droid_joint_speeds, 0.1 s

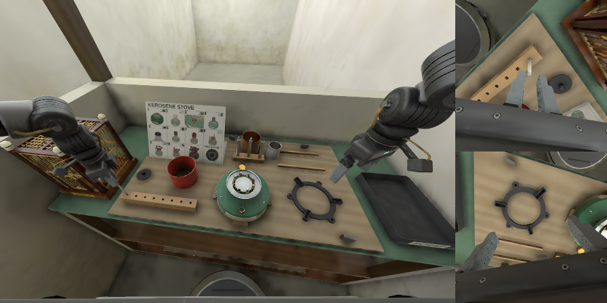R joints 137 53 -124 130 -77 23 141, 400 -360 293, 1 0 -100, -34 94 0, 110. L joints 116 57 -128 110 -71 8 78, 462 432 161, 0 0 -100, 87 48 0, 20. Torso joints 752. Base. Head 0 45. Camera 131 0 650, 70 0 -71, 0 -100 0

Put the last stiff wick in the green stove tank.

[0.00, 0.00, 0.00, -0.01, 0.00, 0.00, 0.00, 0.00, -0.09, 0.00, -0.01, 0.00, 0.07, -0.07, 0.01, 0.82, -0.001, 0.000, 0.000, 0.00, 0.00, 0.00]
